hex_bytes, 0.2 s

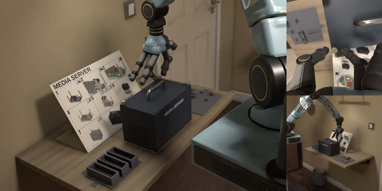R 21 592 1341, 0 100 -1, -73 -1 -68, 32, tips 0 -29 176, 30 124 157, 0 27 178, -30 124 157. Base. Camera 796, -4 46 89, 100 8 0

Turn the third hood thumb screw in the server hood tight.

7FB801800806808470C94800800800800800800800800800800800800800800800
